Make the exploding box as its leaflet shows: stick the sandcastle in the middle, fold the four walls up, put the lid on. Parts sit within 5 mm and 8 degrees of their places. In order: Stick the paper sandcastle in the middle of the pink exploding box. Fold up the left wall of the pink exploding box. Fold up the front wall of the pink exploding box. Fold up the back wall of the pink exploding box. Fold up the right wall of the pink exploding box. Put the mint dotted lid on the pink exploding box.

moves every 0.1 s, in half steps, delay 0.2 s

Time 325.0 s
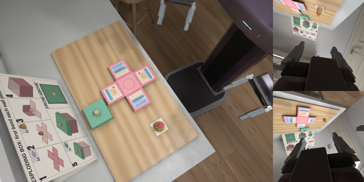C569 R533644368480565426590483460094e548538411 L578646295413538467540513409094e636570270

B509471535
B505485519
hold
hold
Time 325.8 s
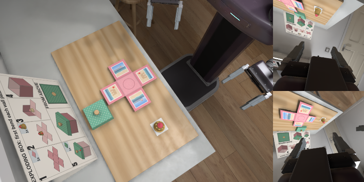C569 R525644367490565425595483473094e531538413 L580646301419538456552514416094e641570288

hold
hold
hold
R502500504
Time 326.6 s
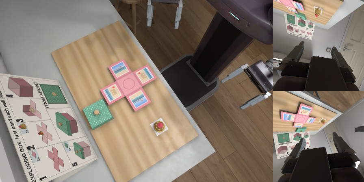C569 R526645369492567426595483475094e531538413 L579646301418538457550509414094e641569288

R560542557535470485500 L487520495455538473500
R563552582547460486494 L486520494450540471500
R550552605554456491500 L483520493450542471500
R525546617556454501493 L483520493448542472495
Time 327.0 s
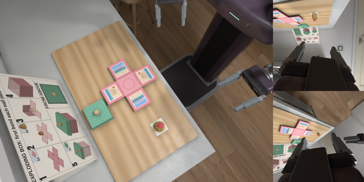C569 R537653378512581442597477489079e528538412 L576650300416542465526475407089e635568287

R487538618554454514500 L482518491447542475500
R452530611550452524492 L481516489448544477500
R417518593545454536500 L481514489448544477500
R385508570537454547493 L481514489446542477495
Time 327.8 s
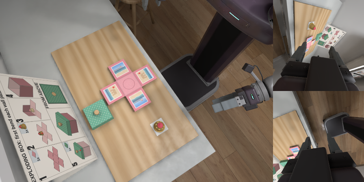C569 R513664414488599507590508543050e532539415 L568659295416551483458417463079e618563288

R404476456490472538493 L481506489461532488496
R410472444484472535500e504514504 L479504490462530490500e485496501
R417468436480472532500 L478504491462532490500
R425468426477470529493e494514501 L476504492462532490497
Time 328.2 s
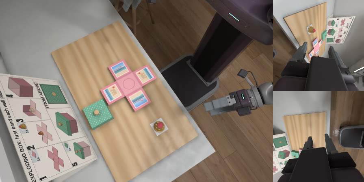C569 R490660407458591497571535561043e540544419 L563661292417554488445416503075e612561289

R431460414471464528500e467504492 L475502490457534490500e474492520
R437456400466460526491e446500486 L471500487455538491500e474492520
R450454386460454522500e440504487 L465500488451542491500e470494517
R465452379457446517491 L462500487446544491495
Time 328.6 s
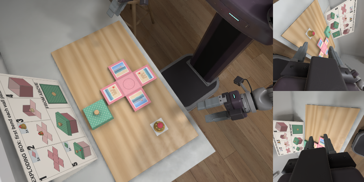C569 R474652389444577470545559567027e536546418 L557662290418557492446428543072e606560291

R487456388457438508500 L461498488446544491500
R509464406462434499491 L459494489445546492500
R526484436473430491500 L456494493445546494500
R535504467484430486492 L456492493446544495497
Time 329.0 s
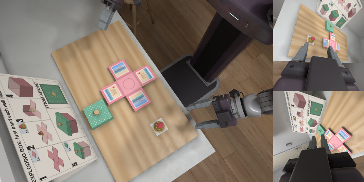C569 R468643364459558430513580558008e523547416 L549662287420560497464457583067e599559294

R532522502496438484500 L462492495455536495500
R526534525505448488500 L471492496467528496500
R516530528508464494500 L482494500479518499500
R508518521507480496500 L491494500487510502500
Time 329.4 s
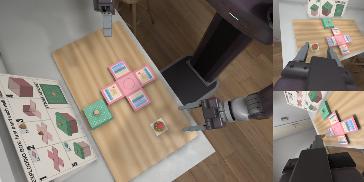C569 R474646359502554416494584554000e509554417 L539661285421562499492492599064e593558298

R504506512 L497496499494504501500
R504502504502498499500
hold
hold
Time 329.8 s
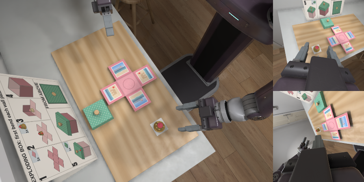C569 R476649363515557419489582556000e504559418 L537660285421562499499501600064e591558299

hold
hold
R503496501 L504498503
R503494501
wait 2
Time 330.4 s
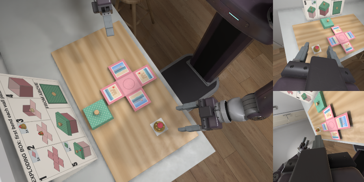C569 R476649363515557419489582556000e504559418 L537660285421562499499500600064e591558299

hold
R503502501 L501500502
R503512501e503516501 L503510501e501512502
R501526502e504532500 L503526501e498528501
R501538502e502542499 L501540502e500542500
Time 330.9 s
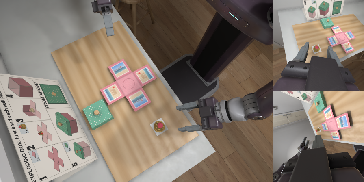C569 R476649363515557419489582556000e504558418 L537660285421562499499500600064e591558299

R503548501e497550499 L501548502e498550501
R503556501e496556497 L501556502e498556496
R501554502e497556499 L503554501e498556496
R501546502e499548498 L503546501e500548500
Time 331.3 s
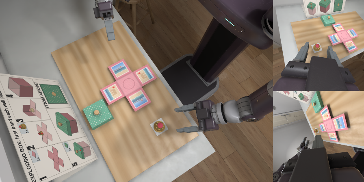C569 R476658363515557419489582556000e504567418 L537669285421562499499500600064e591566299

R503540501e500542500 L503538501e501540502
R503538501e499542498 L501538502e498540501
R501538502e500540500 L501538502e498540501
R500530500e503534501 L501530502e501532502
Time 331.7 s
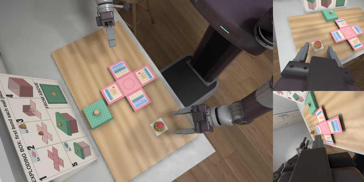C569 R476669363515557419489582556000e504578418 L537680285421562499499500600064e591577299

R500514500e504520500 L503516501e502518504
R503502501
hold
hold
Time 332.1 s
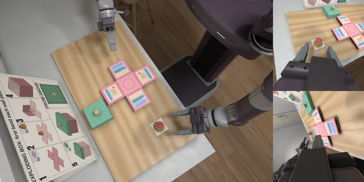C569 R476676363515557419489582556000e505585418 L537687285421562499499500600064e591584300

R501500502
hold
L492506502
L479516504500502500500
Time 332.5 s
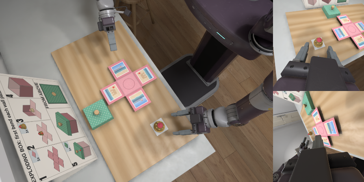C569 R476676363515557419489582556000e505585418 L537687285421562499499500600064e592584300

L468528503
L457536503503502501500
L454538503
L456534502
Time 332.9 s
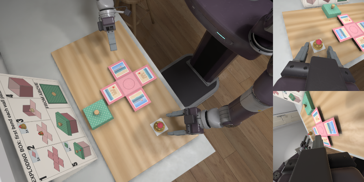C569 R476676363515557419489582556000e505585418 L532692285421562500500500600064e588588299

L465526502
L476518501
L487508502
L496502502
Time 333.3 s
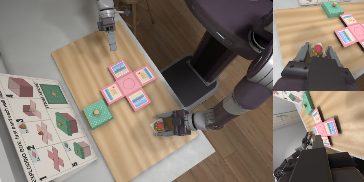C569 R476676363515557419489582556000e505585418 L523699286421562501501499600064e581596299

hold
L502498499498500501470
hold
L503498501500500500500
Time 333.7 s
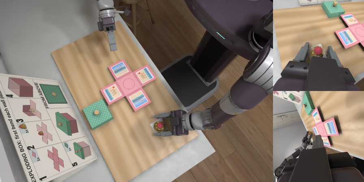C569 R476676363515557419489582556000e505585418 L521700286421561501501499600064e579598300

hold
hold
L501488502
L497472504
L489458519
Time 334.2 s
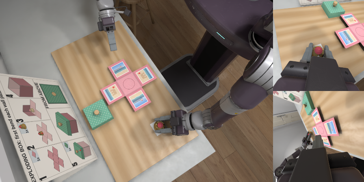C569 R476676363515557419489582556000e505585418 L522700286421561501501499600039e580598300

L477450538
L463456556
L452474571
L449488577
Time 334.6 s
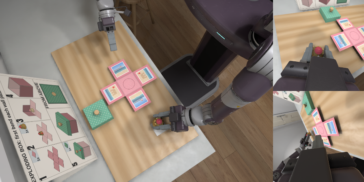C569 R476676363515557419489582556000e505585418 L519692290421562500500500600039e578590304

L448496579
L449498581
L449498581
L450498579
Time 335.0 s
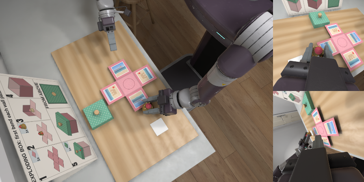C569 R476676363515557419489582556000e505585418 L508689306421562501500500600039e570587317

L450500579
L451506578
L457514571
L468518552
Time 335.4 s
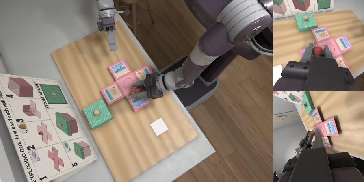C569 R476676363515557419489582556000e505585418 L496689323421562501500500600039e563588330

L480520532
L492516515
hold
hold
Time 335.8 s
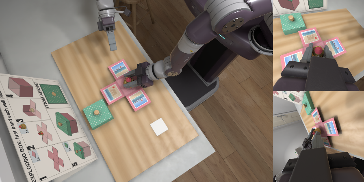C569 R476676363515557419489582556000e505585418 L488693335421562501501500600039e558593339

hold
hold
hold
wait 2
L504504496500500500509
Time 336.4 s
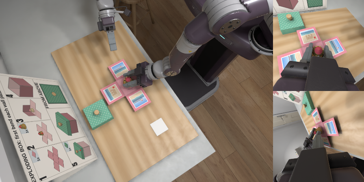C569 R476676363515557419489582556000e505585418 L488694336421562501501500600039e557594339

L504508496
L505508497501500502500
L504508498
L502506499
hold
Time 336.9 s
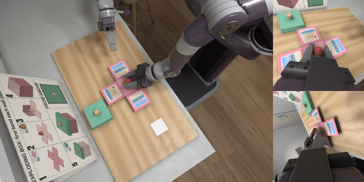C569 R476676363515557419489582556000e505585418 L489696335421561501501500600039e557595339

L503500501
hold
hold
L502494499
L502490499
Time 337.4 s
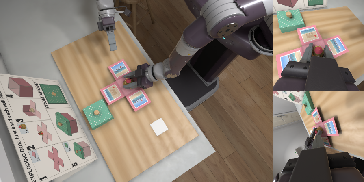C569 R476676363515557419489582556000e505585418 L489697335421561501501500600039e557596339

L502490499
hold
hold
L502502499
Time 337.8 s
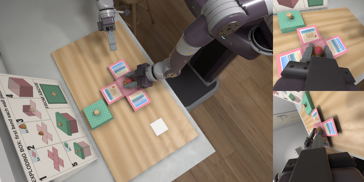C569 R476676363515557419489582556000e505585418 L489695335421561501501499600039e557595339

L502504499
L503502501
L503500501500500500524
hold
hold
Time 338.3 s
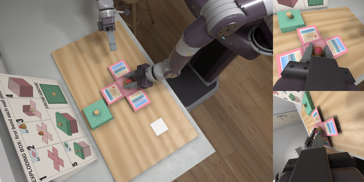C569 R476676363515557419489582556000e505585418 L489696335421561501501499600039e557596339

hold
L504496500
L515484499
L530470498498500501500
L547460492492508502497
